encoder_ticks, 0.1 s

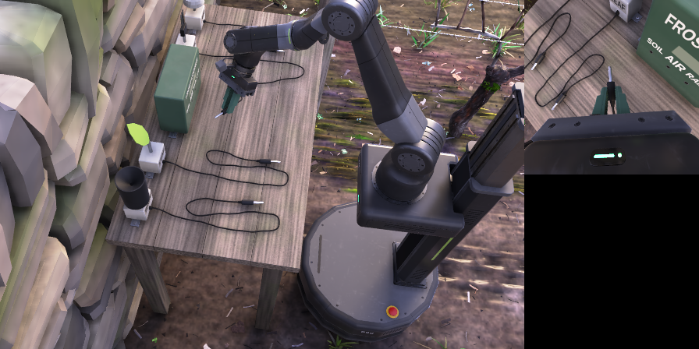R joints 21 45 76 35 57 92, 597 -148 109, 26 42 -87, 75 -65 -9, 13. Torso joints 470. Base. Camera 444 813 1334, 2 -52 -86, -99 -11 5
2287,2565,2915,2445,2701,3099,13,470,0,0,2048

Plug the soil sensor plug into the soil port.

2254,2555,2966,2466,2539,3313,0,470,0,0,2048
